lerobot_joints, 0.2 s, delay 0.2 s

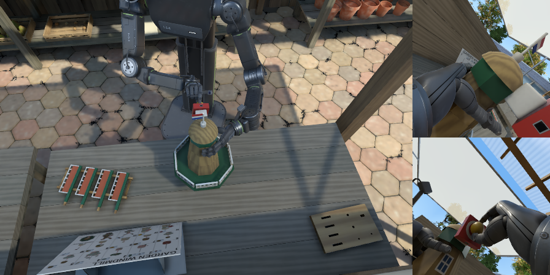R joints 39 1 -81 93 -89 -62 98, 474 186 358, 93 37 0, -2 7 100, 13, tips 13 22 104, 13 57 105, 6 37 53, -8 36 47, -18 35 43. L joints 12 29 4 94 101 -45 24, 571 228 305, 20 -98 0, -98 -20 0, 81, tips 12 24 95, 18 -103 95, 3 -104 97, -10 -104 94, -24 -101 75. Torso joints 768. Base. Camera 1032 354 1123, -49 -12 -87, -26 97 1
{"right_j1.pos": 39.2, "right_j2.pos": 1.0, "right_j3.pos": -81.3, "right_j4.pos": 92.6, "right_j5.pos": -89.3, "right_j6.pos": -61.9, "right_j7.pos": 98.5, "right_grip.pos": 16, "right_thumb_x.pos": 13.0, "right_thumb_y.pos": 21.5, "right_thumb_z.pos": 104.1, "right_index_x.pos": 12.7, "right_index_y.pos": 56.7, "right_index_z.pos": 105.4, "right_middle_x.pos": 5.6, "right_middle_y.pos": 37.5, "right_middle_z.pos": 53.1, "right_ring_x.pos": -8.4, "right_ring_y.pos": 35.8, "right_ring_z.pos": 46.7, "right_little_x.pos": -18.3, "right_little_y.pos": 35.2, "right_little_z.pos": 42.9, "left_j1.pos": 11.9, "left_j2.pos": 29.0, "left_j3.pos": 3.5, "left_j4.pos": 94.3, "left_j5.pos": 101.1, "left_j6.pos": -45.5, "left_j7.pos": 24.2, "left_grip.pos": 100, "left_thumb_x.pos": 12.5, "left_thumb_y.pos": 24.2, "left_thumb_z.pos": 95.4, "left_index_x.pos": 17.6, "left_index_y.pos": -102.8, "left_index_z.pos": 95.3, "left_middle_x.pos": 3.2, "left_middle_y.pos": -104.0, "left_middle_z.pos": 96.5, "left_ring_x.pos": -10.2, "left_ring_y.pos": -104.5, "left_ring_z.pos": 93.7, "left_little_x.pos": -24.2, "left_little_y.pos": -100.6, "left_little_z.pos": 75.3, "t1.pos": 768.5, "forward.pos": 0.0, "left.pos": 0.0, "turn_left.pos": 0.0}

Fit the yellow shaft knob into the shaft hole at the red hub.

{"right_j1.pos": 39.2, "right_j2.pos": 1.1, "right_j3.pos": -81.3, "right_j4.pos": 92.7, "right_j5.pos": -89.3, "right_j6.pos": -61.9, "right_j7.pos": 98.5, "right_grip.pos": 18, "right_thumb_x.pos": 12.8, "right_thumb_y.pos": 20.2, "right_thumb_z.pos": 104.2, "right_index_x.pos": 12.9, "right_index_y.pos": 57.8, "right_index_z.pos": 105.5, "right_middle_x.pos": 5.6, "right_middle_y.pos": 37.0, "right_middle_z.pos": 53.3, "right_ring_x.pos": -8.6, "right_ring_y.pos": 35.1, "right_ring_z.pos": 47.1, "right_little_x.pos": -18.0, "right_little_y.pos": 35.3, "right_little_z.pos": 43.0, "left_j1.pos": 11.8, "left_j2.pos": 29.0, "left_j3.pos": 3.5, "left_j4.pos": 94.3, "left_j5.pos": 101.0, "left_j6.pos": -45.4, "left_j7.pos": 24.3, "left_grip.pos": 100, "left_thumb_x.pos": 12.5, "left_thumb_y.pos": 24.9, "left_thumb_z.pos": 94.8, "left_index_x.pos": 17.6, "left_index_y.pos": -103.1, "left_index_z.pos": 95.0, "left_middle_x.pos": 3.2, "left_middle_y.pos": -103.7, "left_middle_z.pos": 96.9, "left_ring_x.pos": -10.3, "left_ring_y.pos": -104.3, "left_ring_z.pos": 93.2, "left_little_x.pos": -23.4, "left_little_y.pos": -99.3, "left_little_z.pos": 76.6, "t1.pos": 768.5, "forward.pos": 0.0, "left.pos": 0.0, "turn_left.pos": 0.0}
